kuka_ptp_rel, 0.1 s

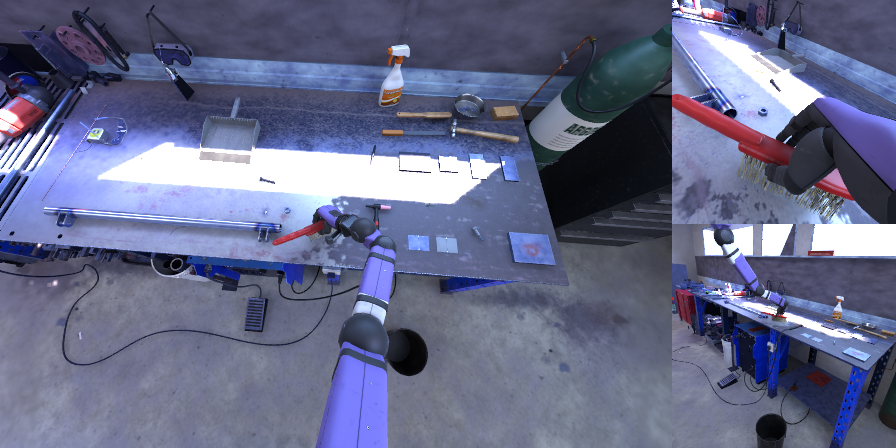R joints 14 30 45 -60 -34 15, 555 96 958, -11 41 -91, 86 50 12, 30, tips 16 20 122, 21 66 123, 3 65 122, -12 64 120, -28 87 105. Torso joints 498. Base. Head 5 69. Camera 256 4 1755, 36 3 -93, 8 -100 0

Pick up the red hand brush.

PTP_REL {A1 -1.66, A2 0.88, A3 -0.76, A4 1.41, A5 0.27, A6 0.36}
GRIP(15.4)
SET_little({little_x -0.1, little_y 2.2, little_z -0.2})
